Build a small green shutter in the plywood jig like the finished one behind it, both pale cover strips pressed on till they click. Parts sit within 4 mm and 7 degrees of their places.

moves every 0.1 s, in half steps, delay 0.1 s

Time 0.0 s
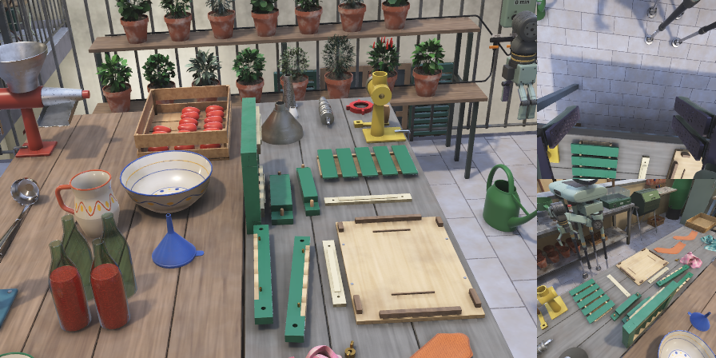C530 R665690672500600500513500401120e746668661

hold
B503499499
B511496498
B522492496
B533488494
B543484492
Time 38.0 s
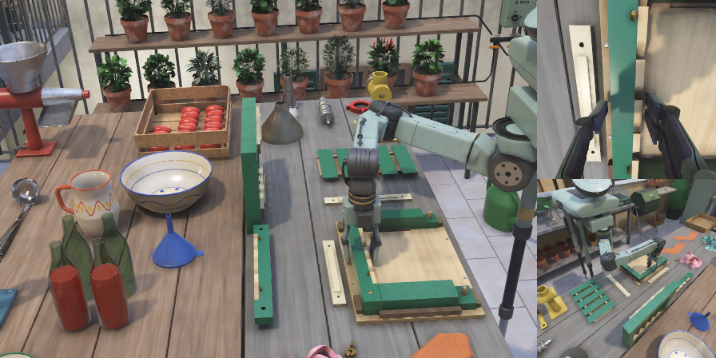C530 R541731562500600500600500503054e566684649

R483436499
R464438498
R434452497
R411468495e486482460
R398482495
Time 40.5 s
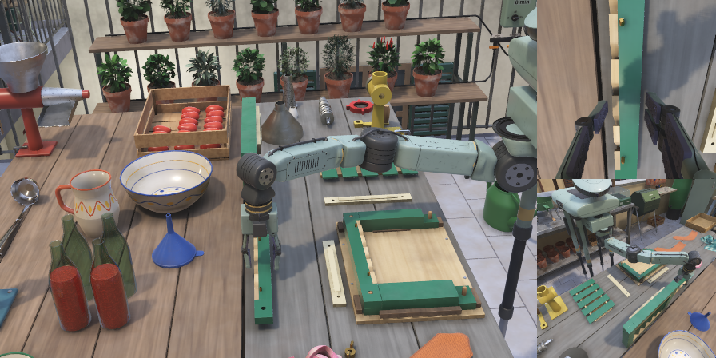C530 R481732556500600500600500502054e555685606

hold
hold
R500500500500500500477
hold
hold
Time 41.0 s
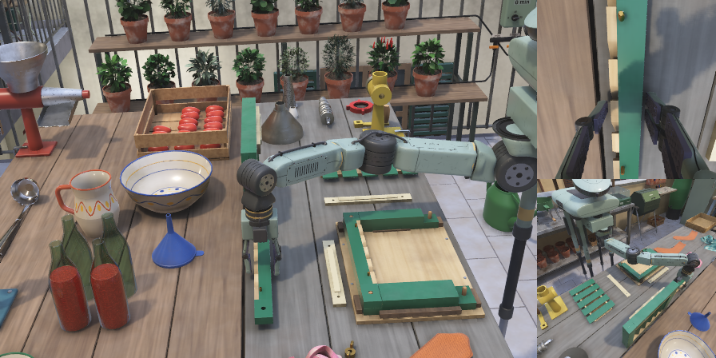C530 R481734556500600500600500503052e555686606

hold
hold
hold
hold
hold
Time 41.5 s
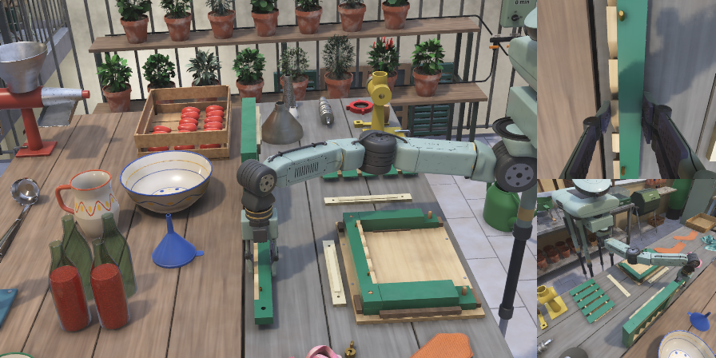C530 R481734556500600500600500503040e555686606

hold
hold
R500472500
R502442499
R510410499
R523402501
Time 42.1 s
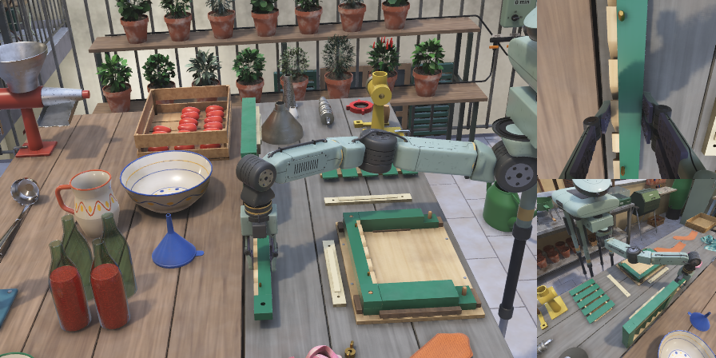C530 R481729556500600500600500503039e555683605

R553412503e511452543
R583436506e513462584
R605464510e516478604
R614480510e519490599
R616492509e519496584
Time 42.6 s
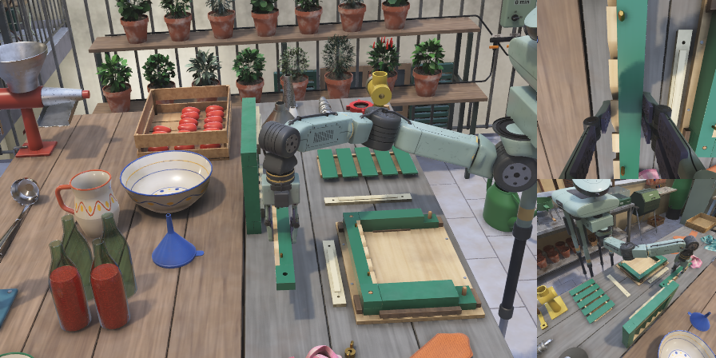C530 R497710557498600500600502502039e559674619

R617496509e520496573
R617500509e519500563
R617500507e521498556
R617500507e521496550
R616500509e520496544
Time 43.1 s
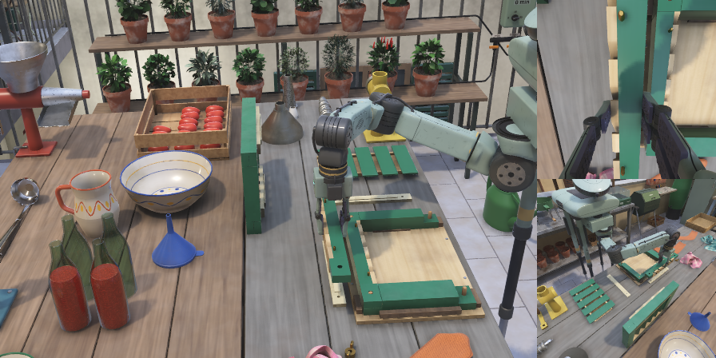C530 R526709559499600500600501503039e564673638

R616500509e520494540
R615500507e519494534
R617500507e519492528
R617500507e518490524
R615500507e516488518
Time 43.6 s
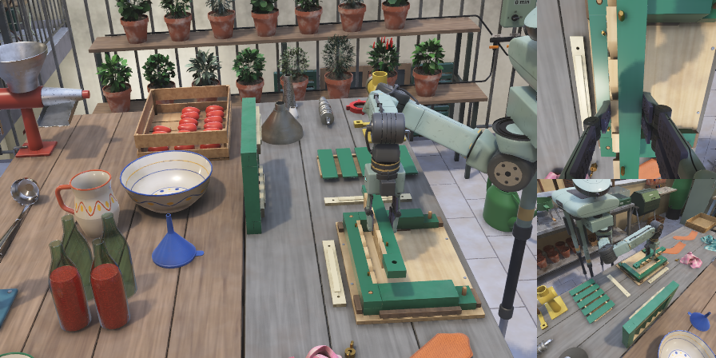C530 R559709562499600500600501502039e570670649

R615502507e513486515
R612510506e510488512
R604518506e507490504
R592532506e502496501
R575544505e498502501
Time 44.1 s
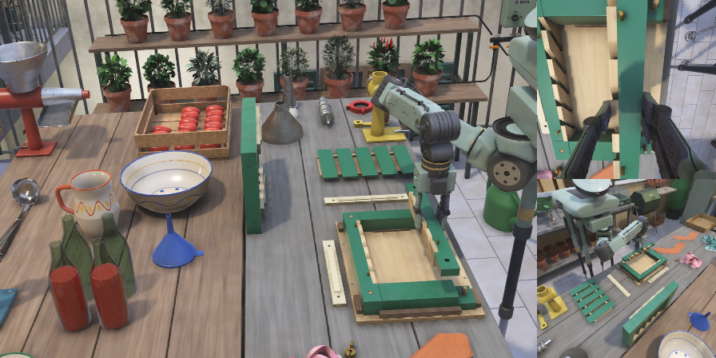C530 R587712564499600500600501503039e573667651

R551550502e494510500
R525548501e494514500
R508528500
R502510499
hold
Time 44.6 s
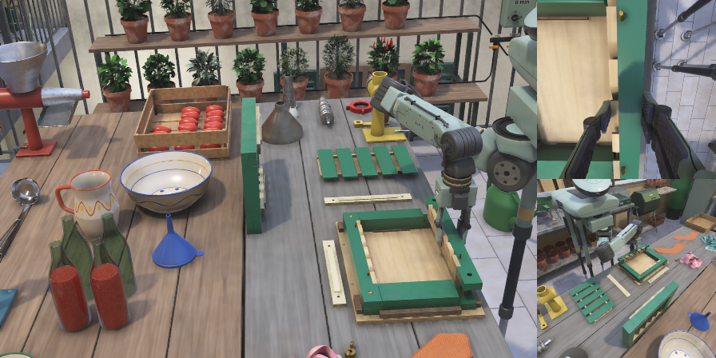C530 R595722564500600500600500503039e572668651

hold
R498500499
R496502499
R492506500
R492508500
R494508500
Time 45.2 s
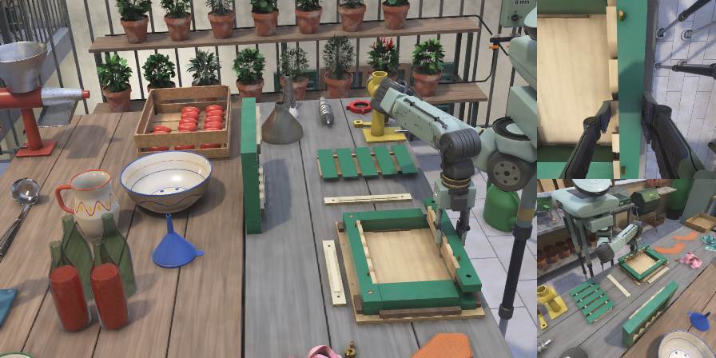C530 R595723564500600500600500503039e572669651

R496508499
R498510499
R499508502
R501504502
R502500501
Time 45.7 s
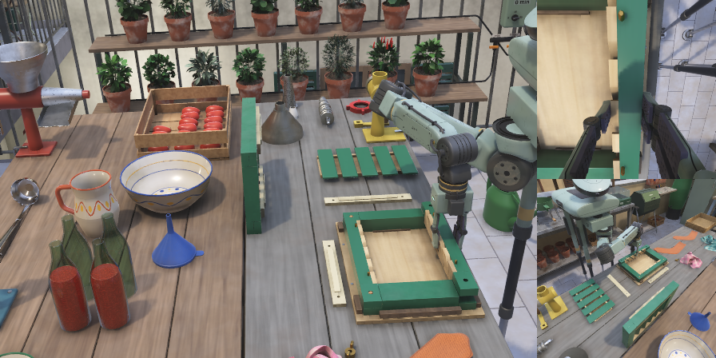C530 R593726564500600500600500503039e571671652

R503500497
hold
R499500498
R498500501
R498502501
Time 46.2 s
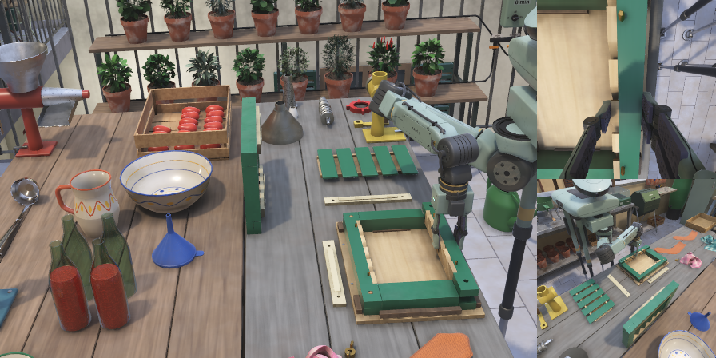C530 R594726564500600500600500502039e571670651

R498506501
R500510500
R500512500
R500510500
R500510500
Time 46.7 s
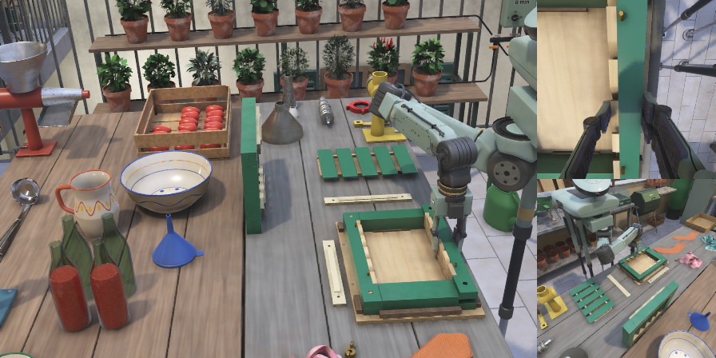C530 R593728564500600500600500503039e571672651

R500510500
R500510500
R500508500
hold
R500504500
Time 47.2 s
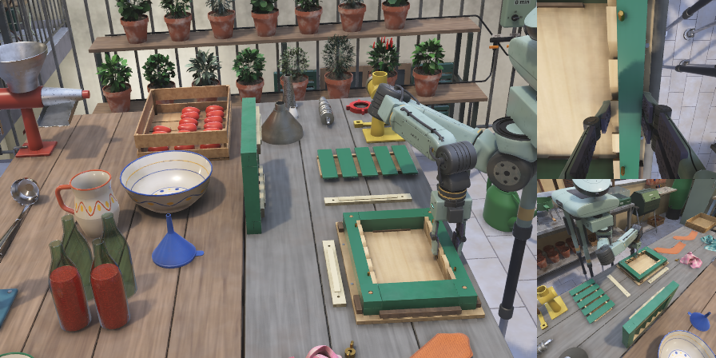C530 R593731564500600500600500503039e570673651

hold
hold
R500502500
R500500500500500500514
hold
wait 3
